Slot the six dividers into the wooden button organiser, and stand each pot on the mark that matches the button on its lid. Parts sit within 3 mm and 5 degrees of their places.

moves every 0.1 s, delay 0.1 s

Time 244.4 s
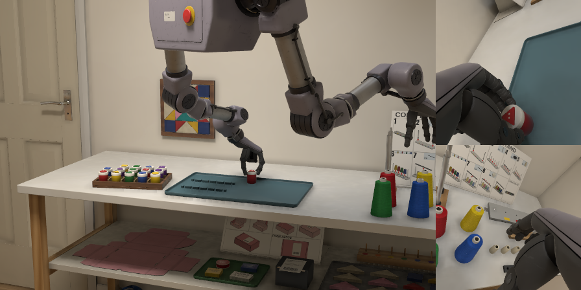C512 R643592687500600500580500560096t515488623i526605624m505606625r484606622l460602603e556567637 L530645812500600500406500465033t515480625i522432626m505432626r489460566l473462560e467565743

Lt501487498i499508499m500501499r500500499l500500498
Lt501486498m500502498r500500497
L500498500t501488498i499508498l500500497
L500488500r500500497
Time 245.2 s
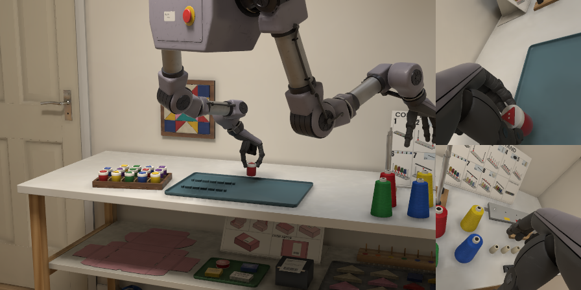C512 R643592687500600500580500560096t515488623i526605624m505606625r484606622l460602603e556567637 L530636812500600500406500465031t514478625i522432626m505432625r489460561l473462556e461566742

L479483503500489500500t502485497i499510497m500504498r500499497l500499498
L468492505499486500500l500499498
L460497506500483500500i499510498l500499498
L456499507500482500500r500499499l500499498
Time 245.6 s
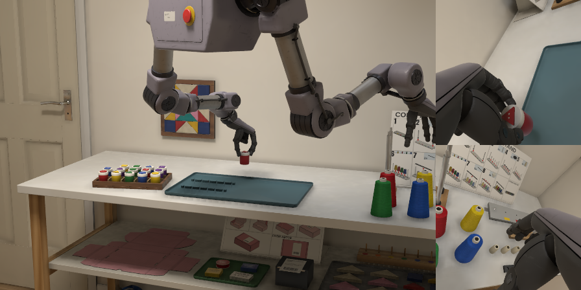C512 R644592687500600500580500560096t515488623i526605624m505606625r484606622l460602603e556567637 L521627813500600500413500451030t514478625i522432626m505433625r488459557l473461553e449565740

L455501506500482500500
L455500508500482500500
L455500507500482500500r500499499l500499499
L455500507500481500500
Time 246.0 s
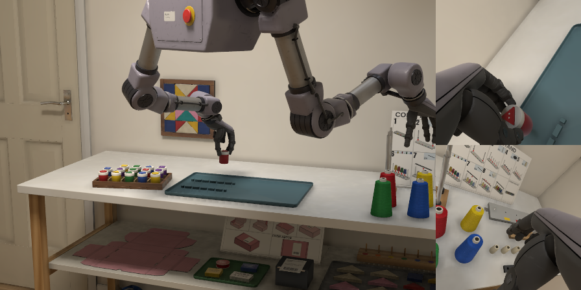C512 R643592687500600500580500560096t515488623i526605624m505606625r484606622l460602603e556567637 L502627816500600500430500429030t514478625i522432626m505433625r488458556l472460551e433561739

L455501507500481500500
L455500507500482500500
L456500507500482500500
L455500507500481500500
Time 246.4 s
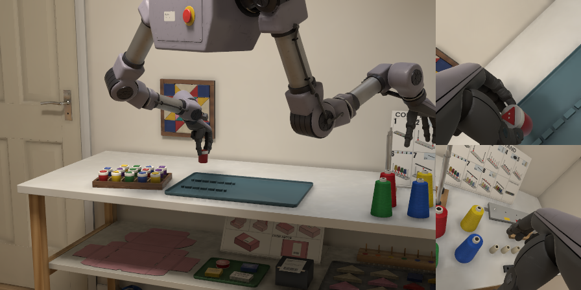C512 R644592687500600500580500560096t515488623i526605624m505606625r484606622l460602603e556567637 L482627819500600500452500412030t514478625i522432626m505433625r488457556l472460550e419554739

L455501506500481500500
L456501507500481500500
L456500507500482500500
L456500507500482500500
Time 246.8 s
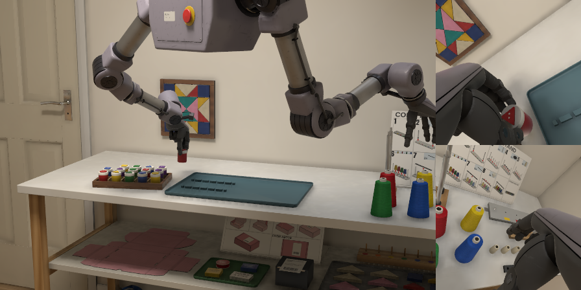C512 R643592687500600500580500560096t515488623i526605624m505606625r484606622l460602603e556567637 L462627822500600500479500402030t514478625i522432626m505433625r488457556l472460550e409545741

L456500507500482500500
L456500507500481500500
L455500507500481501500
L456500507500482501500
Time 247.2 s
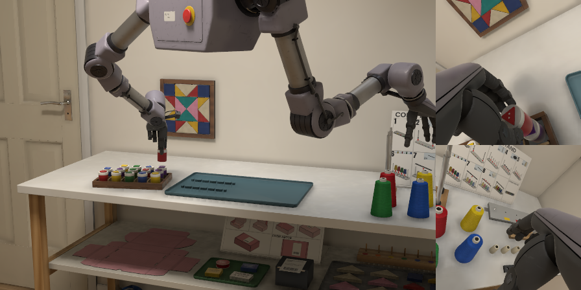C512 R643592687500600500580500560096t515488623i526605624m505606625r484606622l460602603e556567637 L442627826501600500507500400030t514478625i522432626m505433625r488457556l472460550e403536743

L456500507500482500500
L454500507500481500500
L455500506500482501500
L456499506500482501500
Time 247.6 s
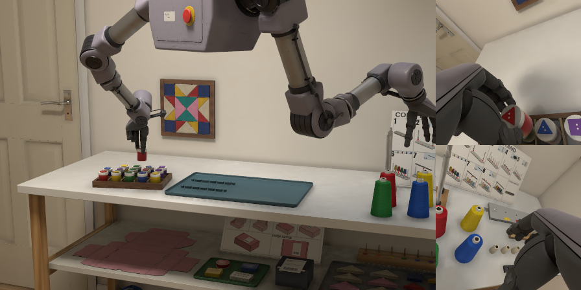C512 R643592687500600500580500560096t515488623i526605624m505606625r484606622l460602603e556567637 L422627829501600500535499406030t514478625i522432626m505433625r488457556l472460550e400530746

L456499507500482501500
L457500507500483501500
L464501506501485500500
L473507504501488500500
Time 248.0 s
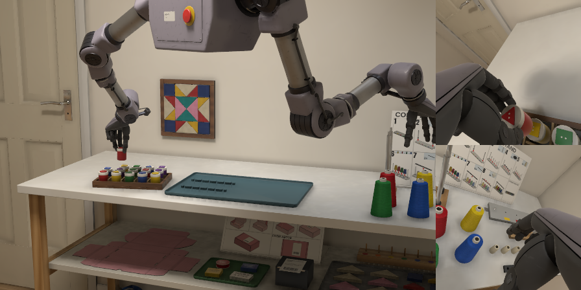C512 R643592687500600500580500560096t515488623i526605624m505606625r484606622l460602603e556567637 L403627832500600500558500419030t514478625i522432626m505433625r488457556l472460550e400529748

L485513502500492501500
L495510500500496501500
hold
hold
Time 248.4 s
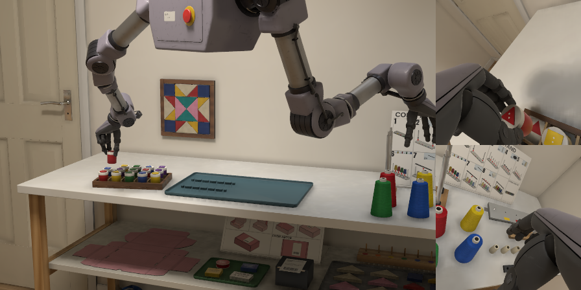C512 R644592687500600500580500560096t515488623i526605624m505606625r484606622l460602603e556567637 L395631833500600500569500427030t514478625i522432626m505433625r488457556l472460550e404535747

hold
L500510501500499500500
L498520502
L500525500500499500500
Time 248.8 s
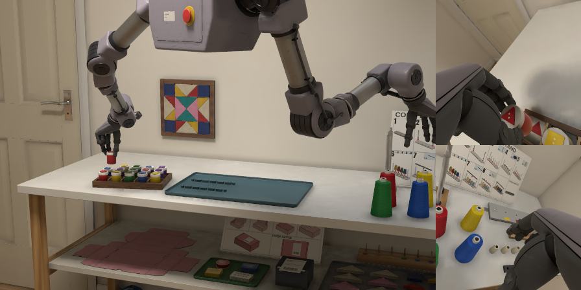C512 R643592688500600500580500560096t515488623i526605624m505606625r484606622l460602603e556567637 L394632833500600500569500428030t514478625i522432626m505433625r488457556l472460550e406537747

L500526500500499500500
L500521500
L501514500
L500507500
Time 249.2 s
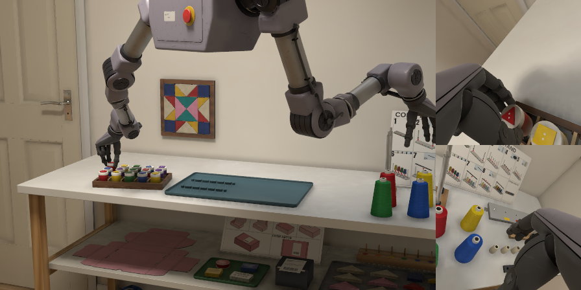C512 R644592687500600500580500560096t515488623i526605624m505606625r484606622l460602603e556567637 L394643833500600500570500428030t514478625i522432626m505433625r488457556l472460550e418548748

hold
hold
hold
L500501500t502492499i500505499m500502500
